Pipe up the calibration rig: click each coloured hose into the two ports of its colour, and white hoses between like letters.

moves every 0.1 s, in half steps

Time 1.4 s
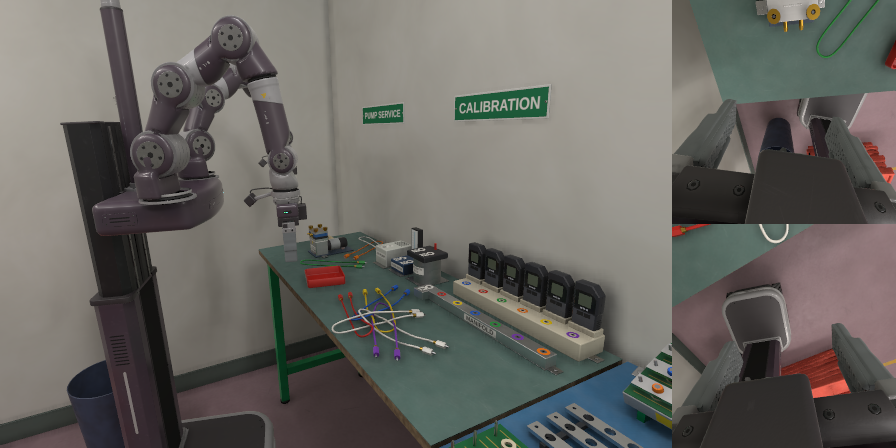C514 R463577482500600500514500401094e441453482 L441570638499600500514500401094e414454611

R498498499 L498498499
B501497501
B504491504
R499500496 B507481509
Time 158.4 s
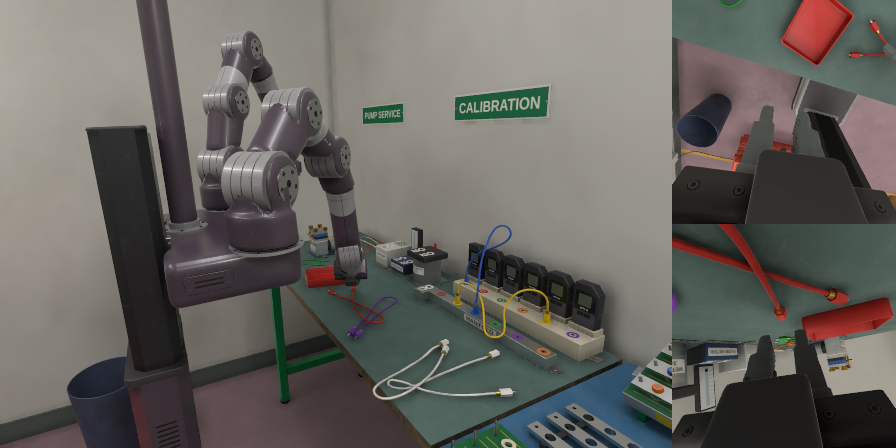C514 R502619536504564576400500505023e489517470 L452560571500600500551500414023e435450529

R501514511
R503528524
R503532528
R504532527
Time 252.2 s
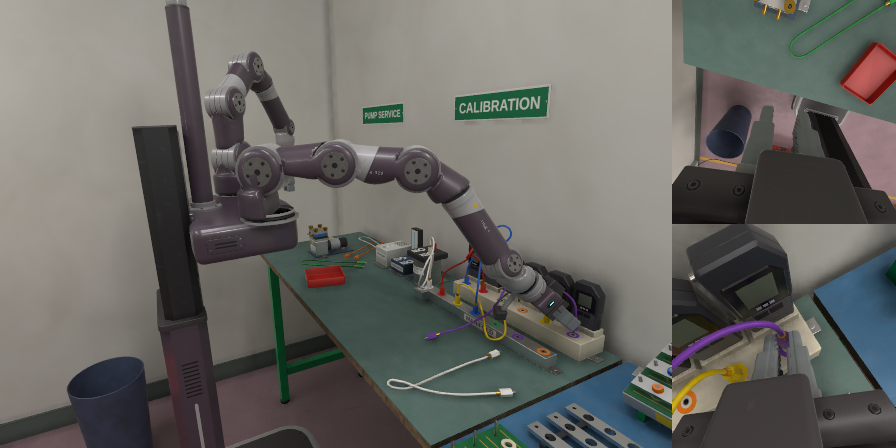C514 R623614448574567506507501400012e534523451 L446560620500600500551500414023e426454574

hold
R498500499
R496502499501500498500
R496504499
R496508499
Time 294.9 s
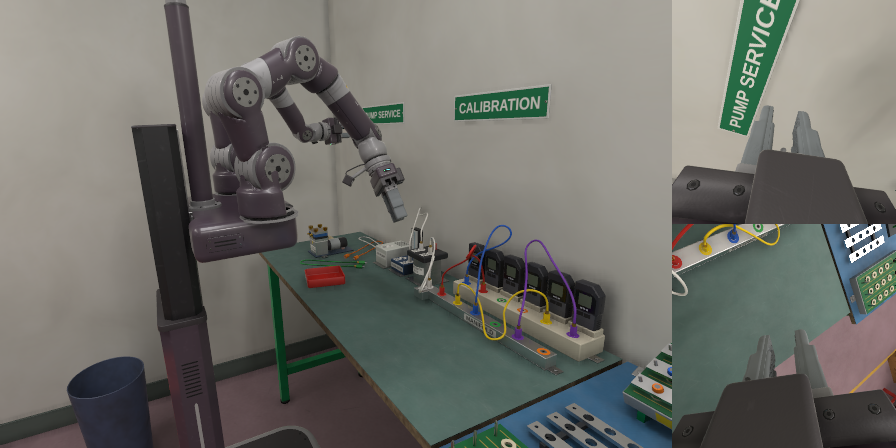C514 R533559484527588460511456411023e474465476 L514508647586502551505599486023e434461575

R508494380512510533500 L549520421543542529500
R501494380517508526500 L541528421545542529500
R495494380518506521500 L534532423543540529500
R486494382522504518500 L528536421544542527500
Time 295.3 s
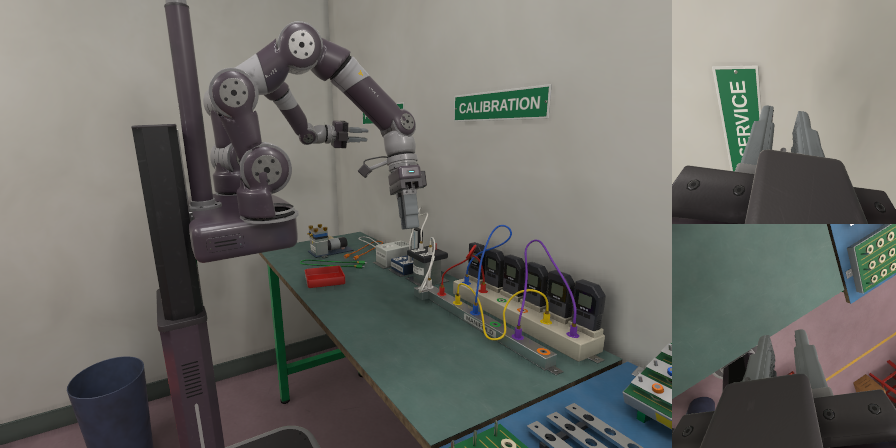C514 R534558459505596471513470405023e477461466 L524514631596510525485597520023e436462575

R480496382523504514500 L522540419546544526500
R480494380525502508500 L516542419549546524500
R484494381524502504500 L511542422548546522500
R493494380521500499500 L504544423546548519500
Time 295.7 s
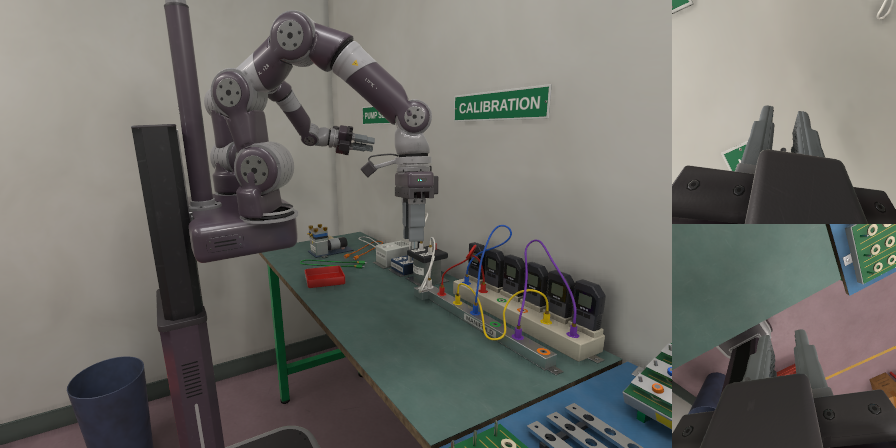C514 R530557434498599490513490401023e478459455 L528522614597523499482580557023e438463575

R502496385518500495500 L497546425547548517500
R504496404512500496500 L490546427546550515500
R503496432505500497500 L483546429546552513500
R501498465 L478546438544552512500
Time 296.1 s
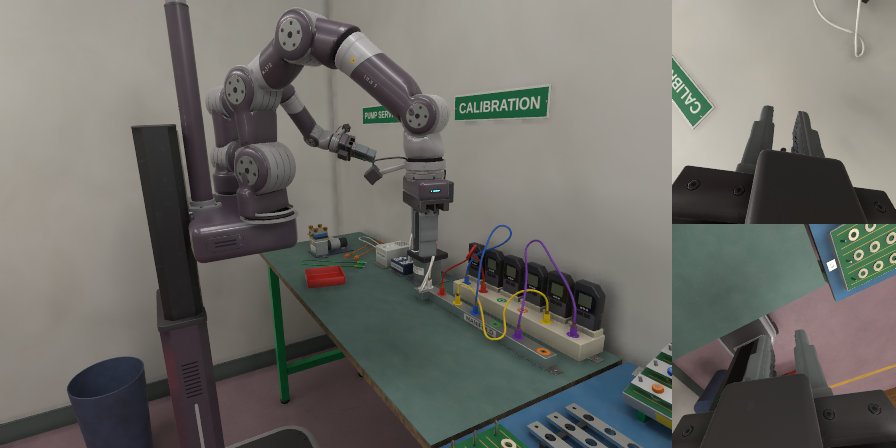C514 R531556413501600501513501401023e482461445 L527532598589538475500554584023e440464575

L472546444541552509500
L466546449540552507500
L463544452540554507500
L460544455540556507500
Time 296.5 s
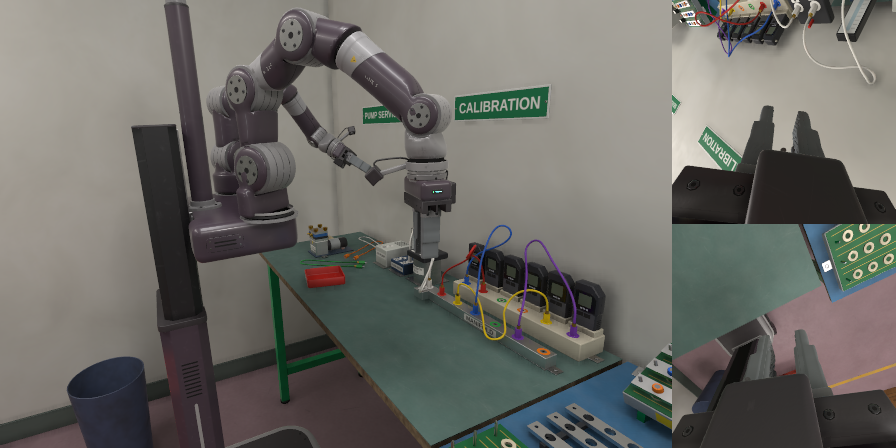C514 R531556412501600500513500401023e482461444 L520542587573553457533528590023e442465575

L457544458539556504500
L451544463537558502500
L451540471533558502500
L456532481527548502500
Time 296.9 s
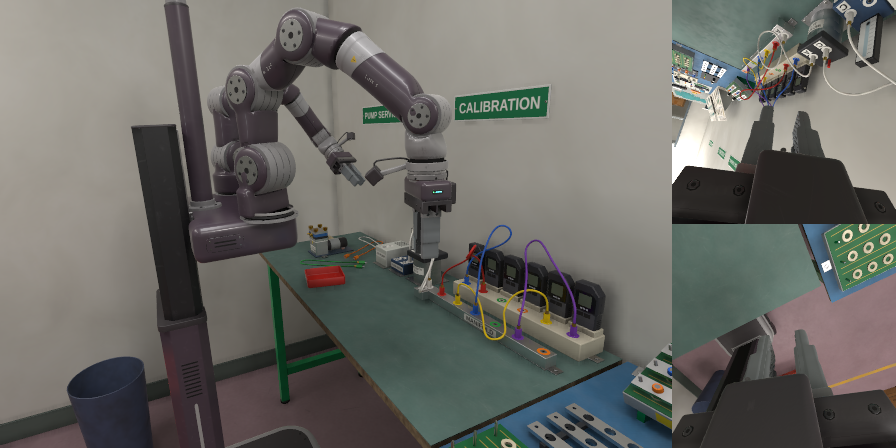C514 R531556412501600500513500401023e482461444 L511552579551567447568506573023e444466575

L470520490518532502500
L483510494508516501500
L494502498502506501500
hold
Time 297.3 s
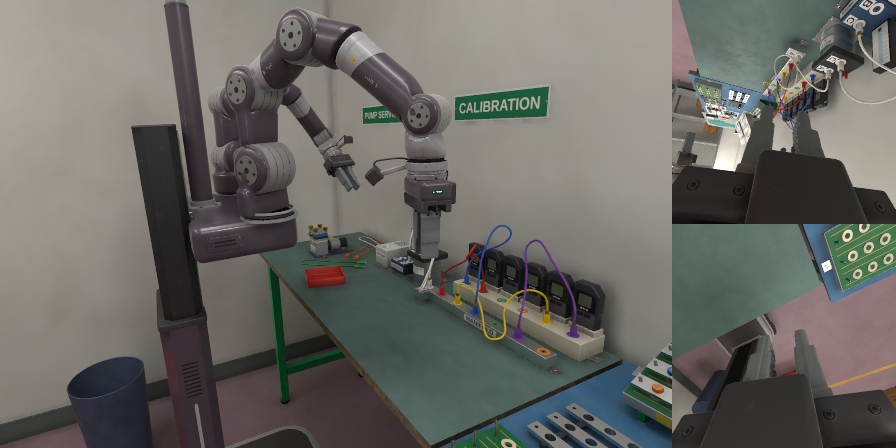C514 R531556412501600500513500401023e482461444 L507554578543572445578501562023e444466575

hold
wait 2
R497498501 L497500501
R497498503 L497500503
hold
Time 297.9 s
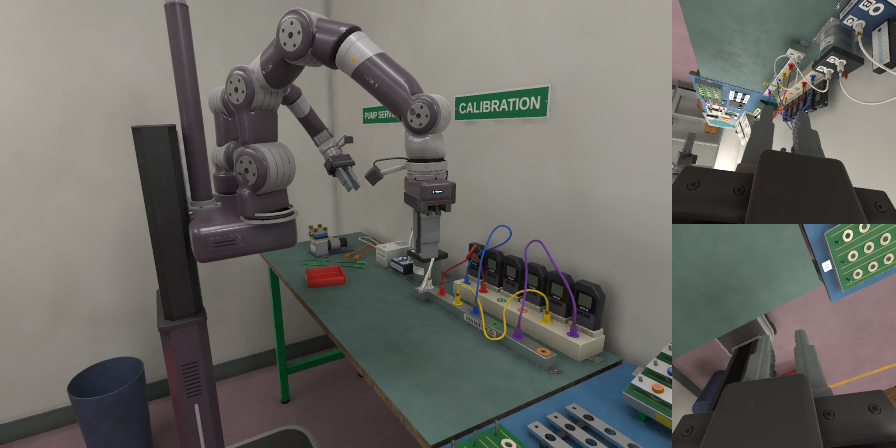C514 R531556412501600500513500401023e482461444 L507555578543572445578501562023e444466575

hold
hold
L498498499 B500501500
B500507500
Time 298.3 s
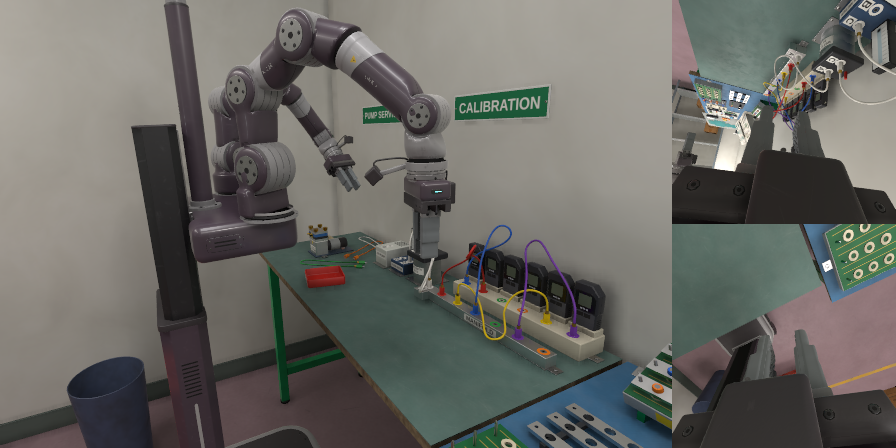C514 R531556413501600500513500401023e482461444 L507555578543572445578501562023e444466575

B500519500
B500532499
B501544499
B501553499
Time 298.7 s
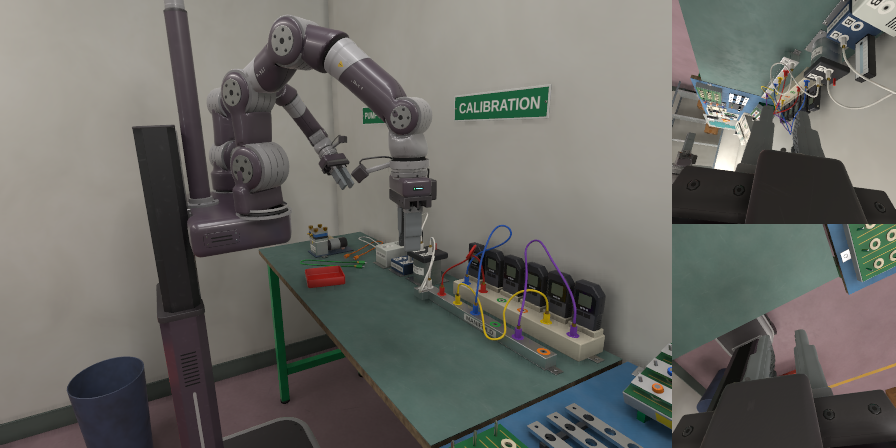C514 R525556426501600500513500401023e476461456 L501554592543572445578501562023e439466587

B501560498
B501562498
B501561499
B501557499
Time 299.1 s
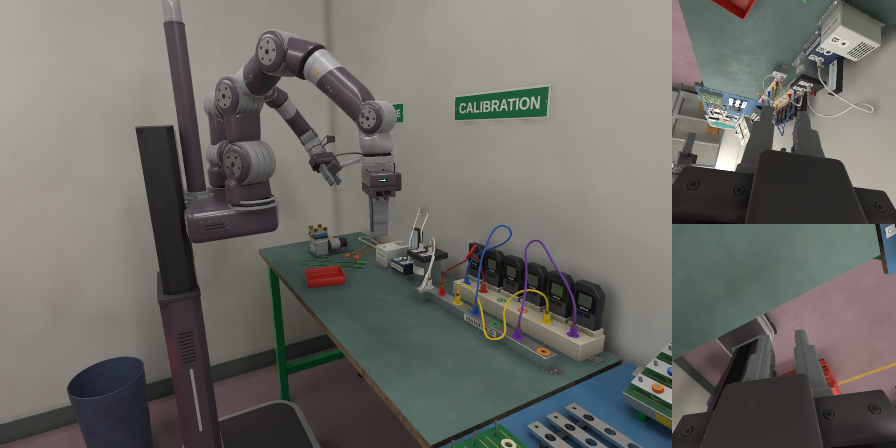C514 R513556451501600500513500401023e466461480 L490555617542572445579501562023e429466611

B501551499
B501542499
B500530499
B500517499
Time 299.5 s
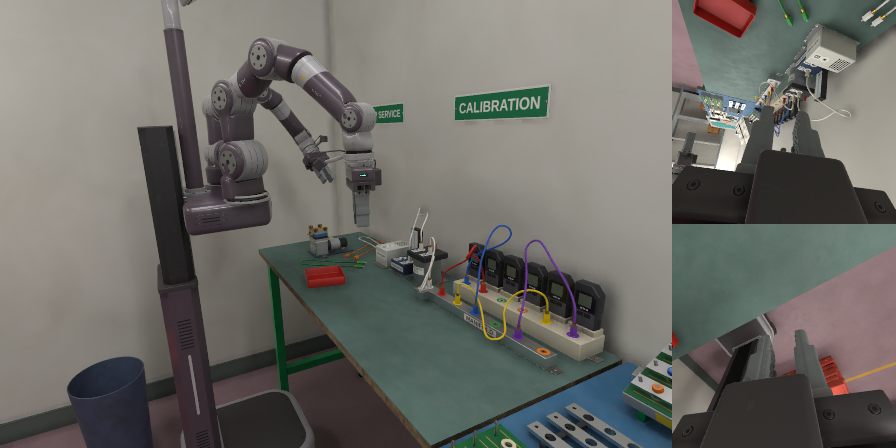C514 R506556466501600499512499401023e459461497 L484555632542572445579501561023e422466628

hold
hold
R502502494
hold
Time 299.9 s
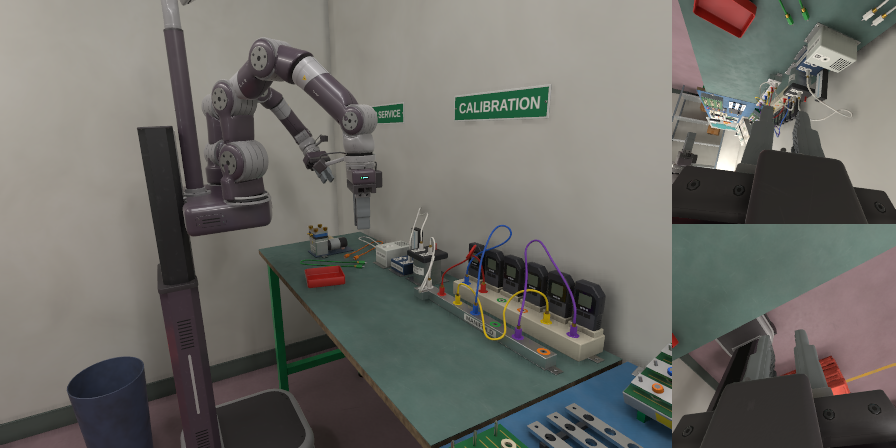C514 R507557465501600500512500401023e458461498 L484554631542572445579501561023e421466629

hold
hold
hold
hold
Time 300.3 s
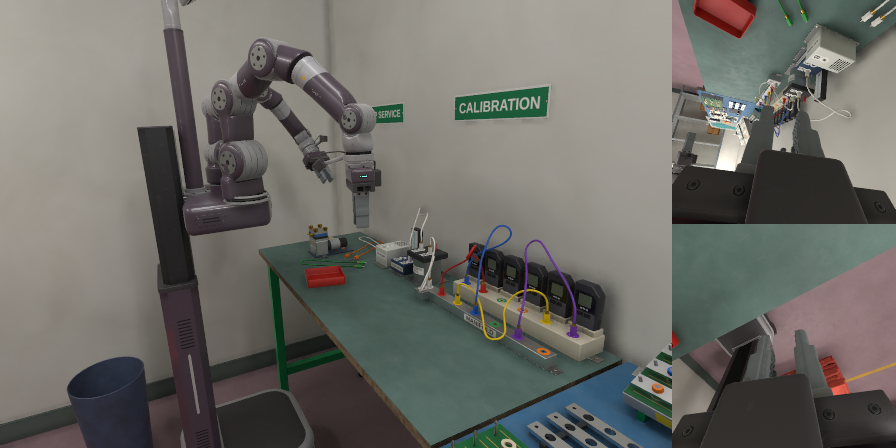C514 R507556466501600500512500401023e458461498 L484555632542572445579501561023e421466629

hold
hold
R497500501 L497502501
R497510501e500512500 L497512501e500512500
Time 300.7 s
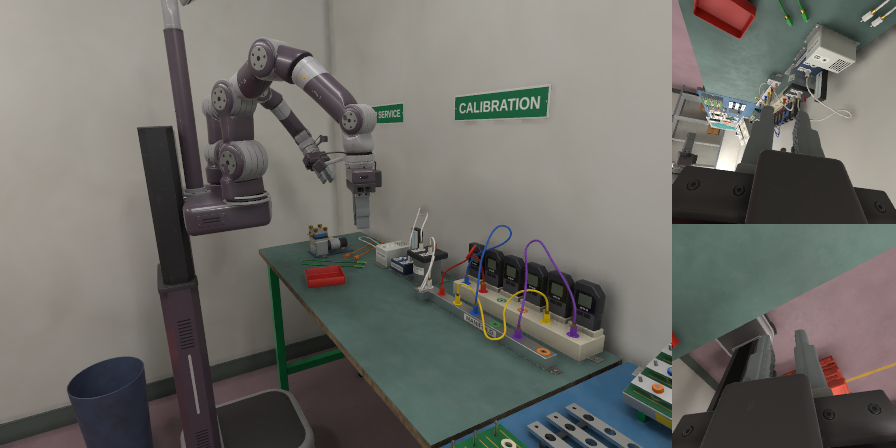C514 R507557465501600500512500401023e458461498 L484555631542572445579501561023e422466629

R497526501e500528500 L497526501e500528500
R498538499e500540500 L498538499e500540500
R498548499e503546499 L498548499e501546503
R498550499e503546499 L498550499e503546503
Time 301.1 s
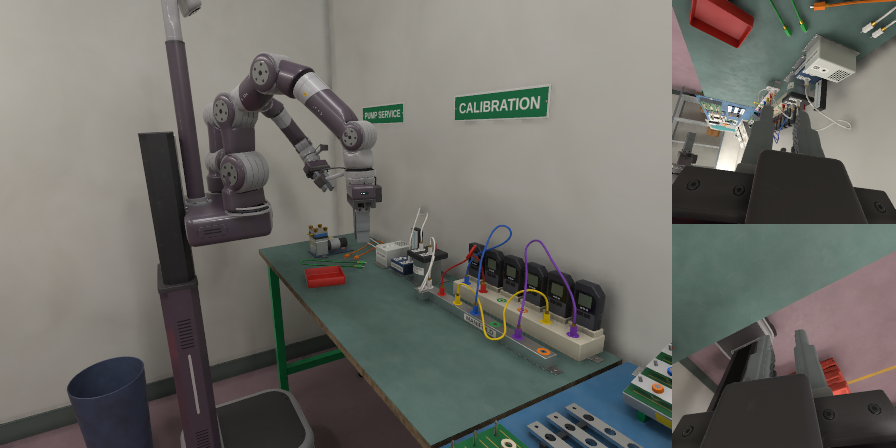C514 R507566465501600500512500401023e458469498 L484565631542572445579501561023e422474629

R498544499e500542500 L497544501e502544501
R498540499e500542500 L497542501e500544500
R497540501e500542500 L498542499e500544500
R497538501e499540502 L498538499e498540499
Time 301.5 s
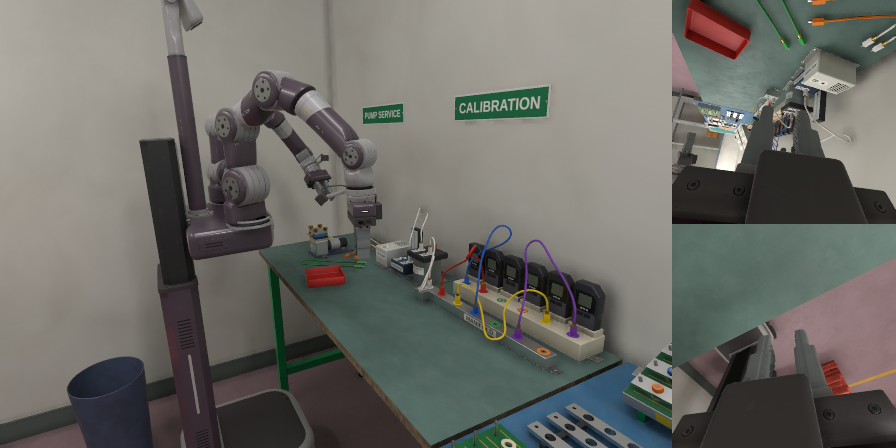C514 R507576465501600500512500401023e459478497 L484574631542572445579501561023e422484630

R498538499e500542500 L498538499e498540499
R498538499e500542500 L497538501e500540500
R497536501e499540502 L497536501e498540499
R497526501e495536503 L498526499e495534496
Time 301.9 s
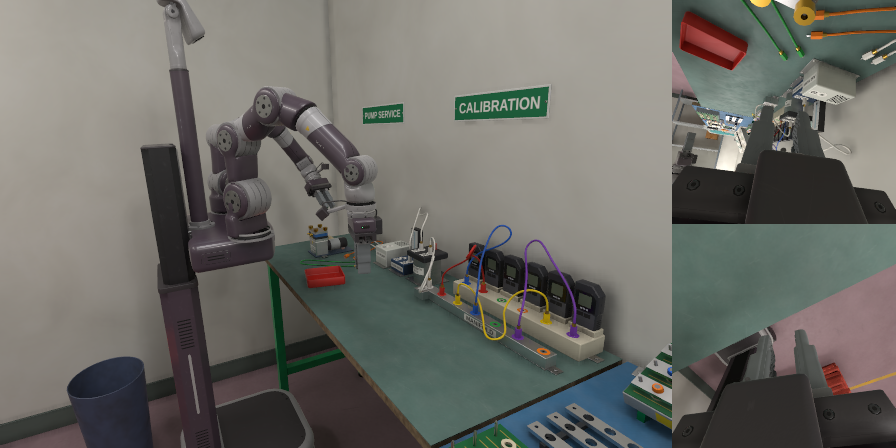C514 R507584466501600500512500401023e459487498 L484583631542572445579501561023e422493629

R498512499 L498512499e497520497
hold
hold
hold
hold
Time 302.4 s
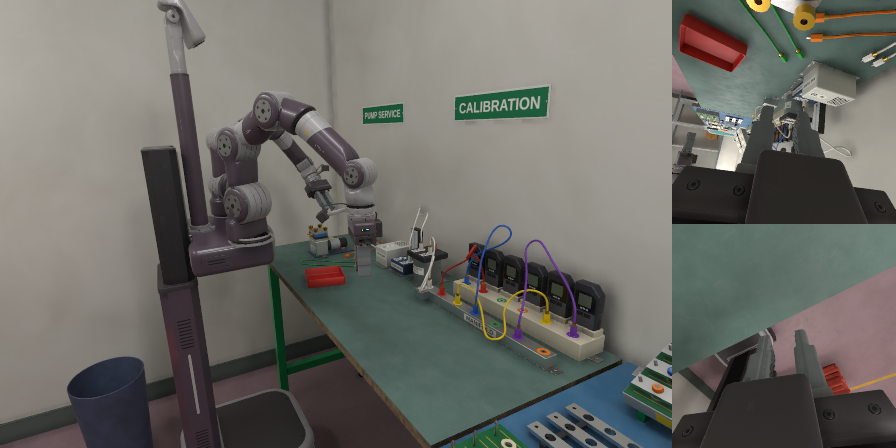C514 R507585465501600500512500401023e458490498 L484583631542572445579501561023e421495629

L524504510
L554508520500502500500
L585514530499504497500
L606520537499504497500
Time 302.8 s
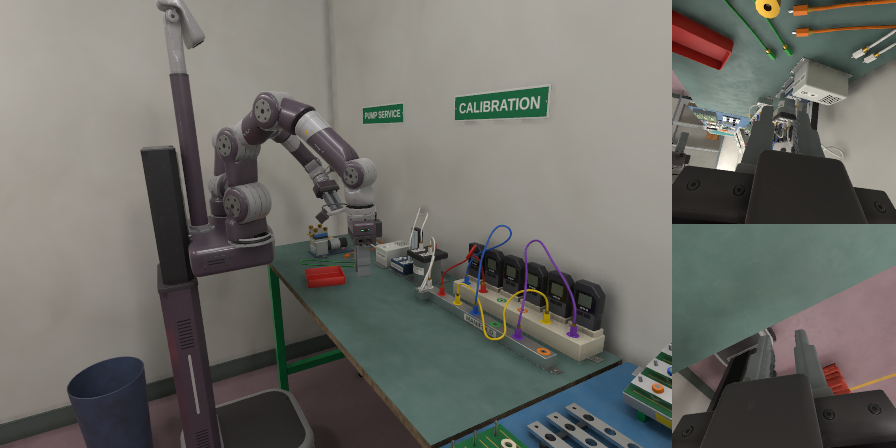C514 R506585465501600500512500401023e458490498 L495585635541572444580501560023e429500633

L614530537499504497500
L612538530497504495500
L603558521497502495500
L589576512499502496500
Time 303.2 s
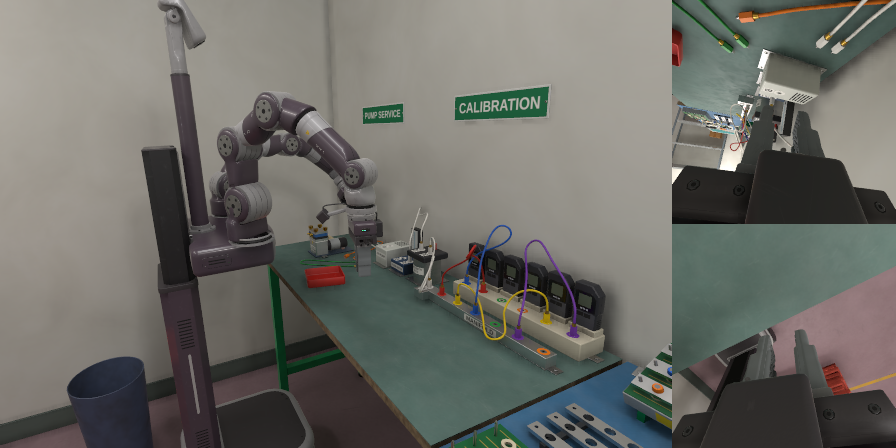C514 R507585465501600500512500401023e458490498 L519595642539570441582502557023e447520641

L573594507499502496500
L559602505499502496500
L539586504
L520560502
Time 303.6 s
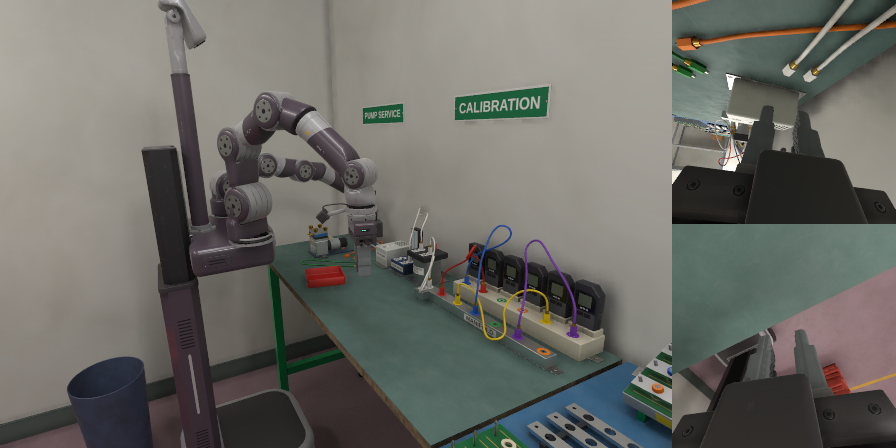C514 R507585465501600500512500401023e458490498 L532615643538570439584501554023e456545644

L508530502
hold
hold
hold
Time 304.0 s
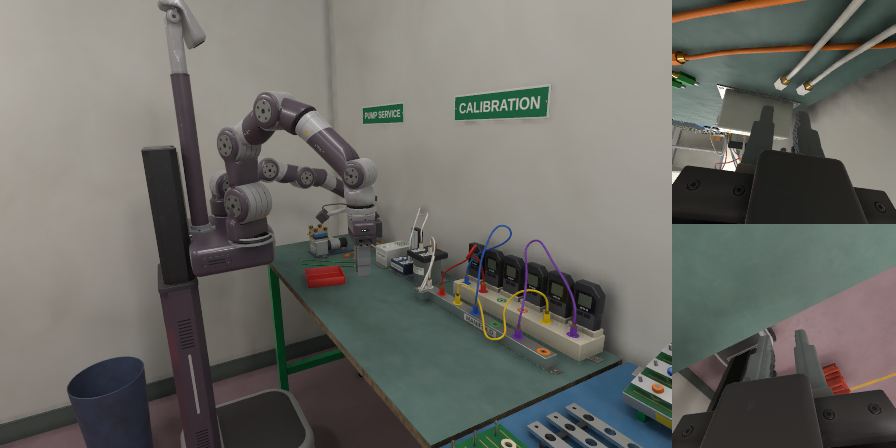C514 R507585465501600500512500401023e458490498 L533619643540569440583500555023e457550644

hold
hold
L500522487505500504500
L504544476510500508500
L506546475509500505500
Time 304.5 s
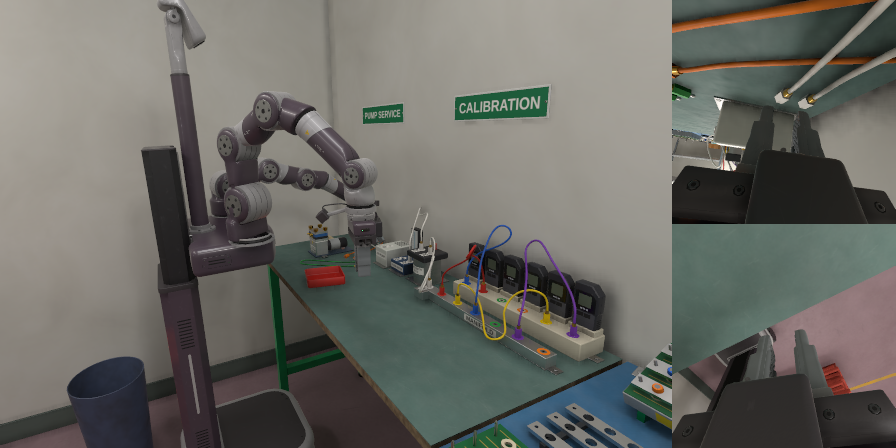C514 R507585465501600500512500401023e458490498 L534625640537573443584500555023e458552642

L509536480
R497498501 L507524485
L504518489
L502510494
